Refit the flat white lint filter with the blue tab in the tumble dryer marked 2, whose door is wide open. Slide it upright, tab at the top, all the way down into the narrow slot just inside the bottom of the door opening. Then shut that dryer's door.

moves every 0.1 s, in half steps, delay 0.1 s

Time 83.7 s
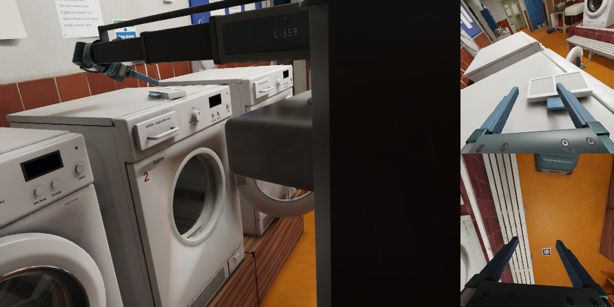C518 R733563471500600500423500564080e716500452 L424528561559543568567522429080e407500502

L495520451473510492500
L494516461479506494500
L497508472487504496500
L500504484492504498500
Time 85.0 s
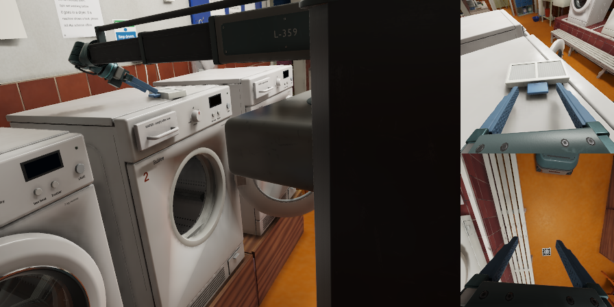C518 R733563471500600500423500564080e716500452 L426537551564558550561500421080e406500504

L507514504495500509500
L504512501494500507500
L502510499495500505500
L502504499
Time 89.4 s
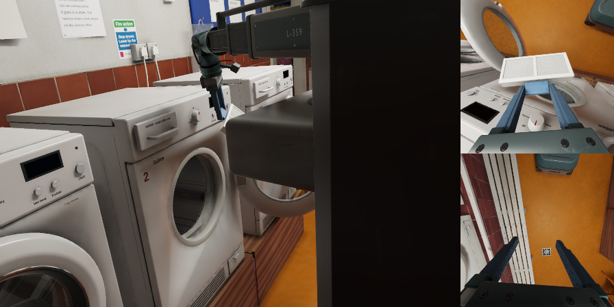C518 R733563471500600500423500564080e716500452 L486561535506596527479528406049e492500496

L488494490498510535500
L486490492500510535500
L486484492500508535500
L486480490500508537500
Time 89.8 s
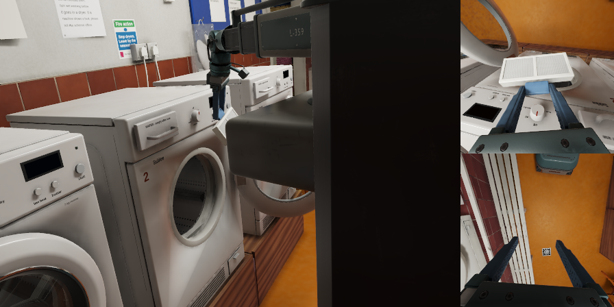C518 R733563471500600500423500564080e716500452 L483560534482595526466519408049e503500494

L488474490500508537500
L490470491500508535500
L490466491500508535500
L492462492501508534500
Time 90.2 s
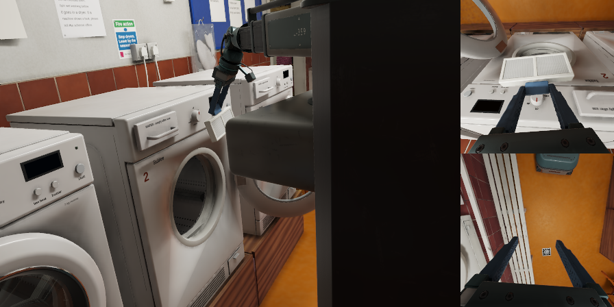C518 R733563471500600500423500564080e716500452 L480555532459587528457508410049e513500491

L494462492502506530500
L496470493502504521500
L499476496502504515500
L499486496
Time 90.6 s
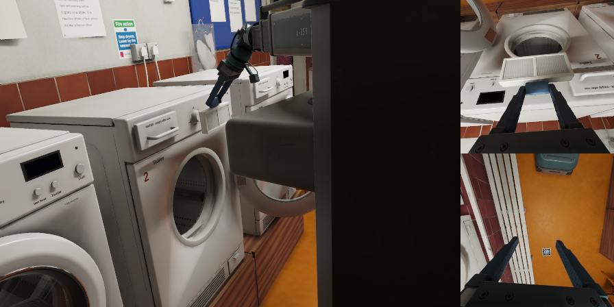C518 R733563471500600500423500564080e716500452 L479548531443576531452500412049e521500488

hold
L499496498500500500500
hold
hold
R499500498 L499500496
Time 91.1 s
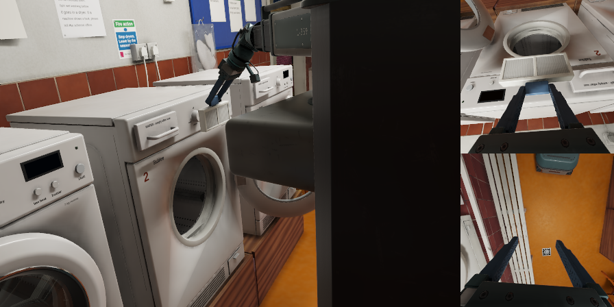C518 R733563471500600500423500564080e716500452 L479548531442575531451499413049e522500487

R499506498e500510500 L499506496e500510500
R499514498e500518500 L499514496e500518500
R501522496e500524500 L499520498e500524500
R501528496e500532500 L499528498e500532500
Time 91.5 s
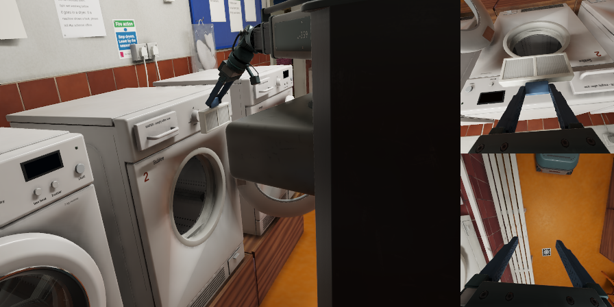C518 R733565471500600500423500564080e716502452 L479550531442575531451499413049e522502487

R501534498e500536500 L501534498e500536500
R499540498e500540500 L501540496e500540500
R499546498e498542499 L501544496e498542501
R499552498e500544500 L499550496e495544503
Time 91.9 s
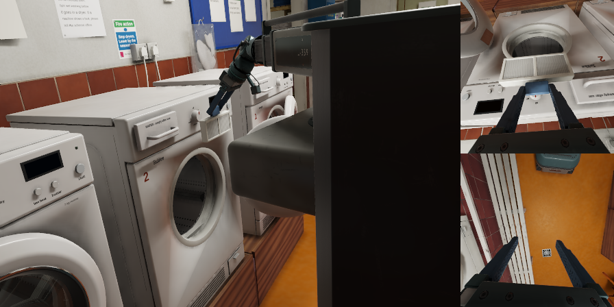C518 R733573471500600500423500564080e716510452 L479557531442575531451499413049e522510487

R501552498e500544500 L499552498e495544505
R501552498e500544500 L499548498e497544503
R499554496e501544498 L501548498e499544502
R499554496e499544498 L501548496e499544502
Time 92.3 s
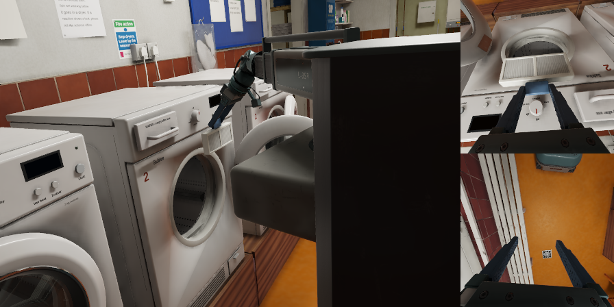C518 R733583471500600500423500564080e716520452 L479568531443576531451499413049e522520487

R499554498e500544500 L499548496e500544500
R501552498e500544500 L499546498e500544500
R501552498e500544500 L501546498e500544500
R501552498e500544500 L501546498e500544500
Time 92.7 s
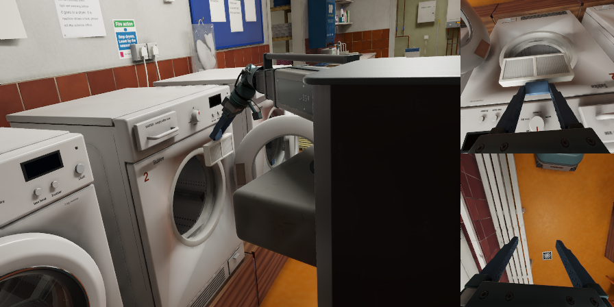C518 R733593471500600500423500564080e716530452 L479578531443576531451499413049e521530487

R499552498e498542499 L499546496e500542500
R499552496e498544499 L499546496e500544500
R499554496e501544498 L499548498e499544502
R501554498e500544500 L501548498e499544502
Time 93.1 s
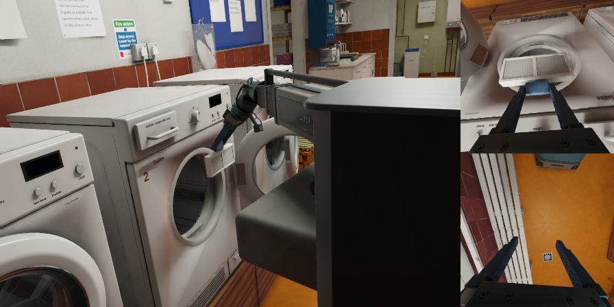C518 R733603471500600500423500564080e716540452 L479588531443576531451499413049e522540487

R501556498e500544500 L501548498e499544502
R499554498e500542500 L501548498e499542502
R499552498e498542499 L499546498e500542500
R499552498e500544500 L499546496e500544500
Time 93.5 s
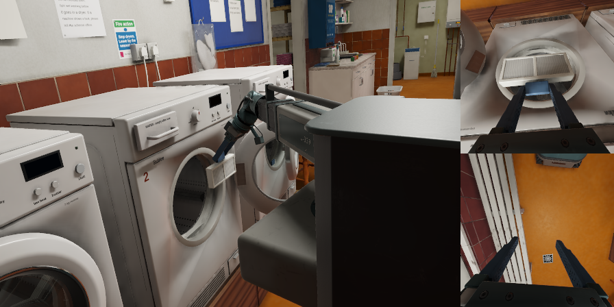C518 R733613471500600500423500564080e716550452 L479598531443576531451499413049e522550488

R501552498e500542500 L499546496e500542500
R501552498e500544500 L501546498e500544500
R501552498e500544500 L501546498e499544502
R499554498e500542500 L501548498e499542502
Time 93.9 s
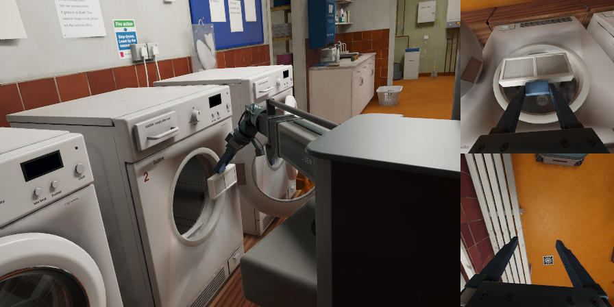C518 R733623471500600500423500564080e716560452 L479608531443576531451499413049e522560487

R499552498e498542499 L499546498e499542502
R499554498e500544500 L499548498e498544501
R501554498e500544500 L499548498e500544500
R501552498e500542500 L501546498e500542500
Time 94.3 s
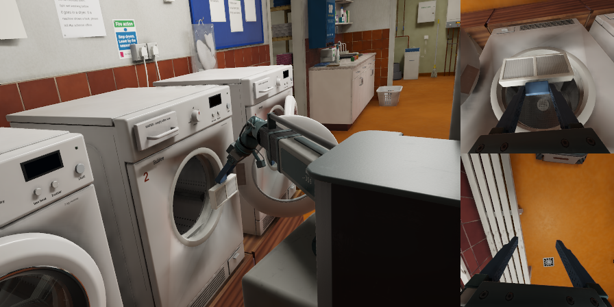C518 R733633471500600500423500564080e716570452 L479618531443576531451499413049e522570487

R501554498e500544500 L501548498e500544500
R499554498e500544500 L501546498e500544500
R499552498e500542500 L499546498e500542500
R499554498e500542500 L499546496e500542500
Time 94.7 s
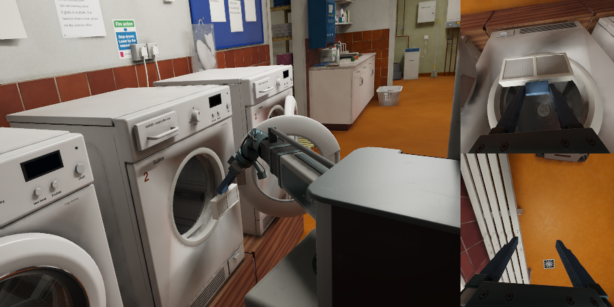C518 R733642471500600500423500564080e716580452 L479627531443576531451499413049e522580488

R501552498e500544500 L499544496e500544500
R501546498e500544500 L501538498e502544499
R501538498e500540500 L501532498e504540499
R501526498e500530500 L501524498e502530499
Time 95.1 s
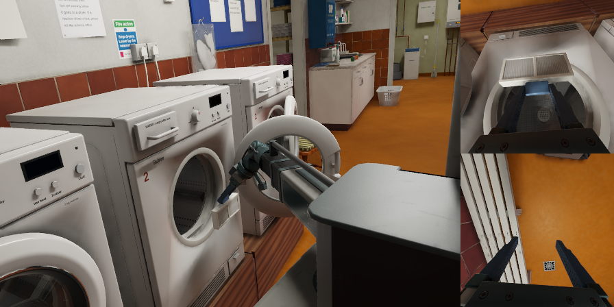C518 R733652471500600500423500564080e716590452 L479637531443576531451499413049e522590487

R499514498e500518500 L501512498e500518500
R499506498e500508500 L501506498e499508502
hold
L499496498
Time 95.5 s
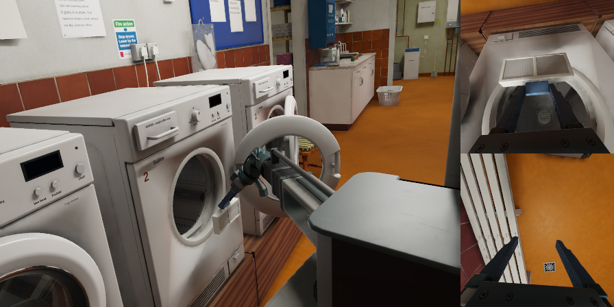C518 R733658471500600500423500564080e716595452 L479642531442575531451499413049e522595487

R501496498
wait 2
L486496504
L472496511
L451496519
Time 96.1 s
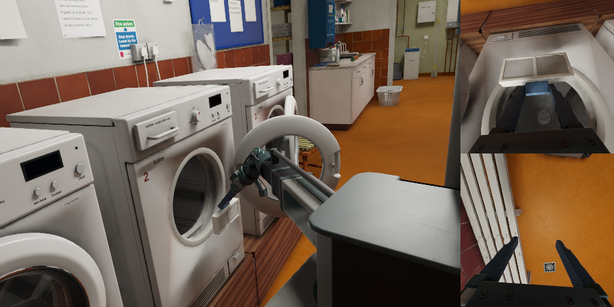C518 R733658471500600500423500564080e716595452 L478642531442575531451499413049e521595487

L435494525502498501500
L419494531
L414492534501500502500
L421492530501500502500
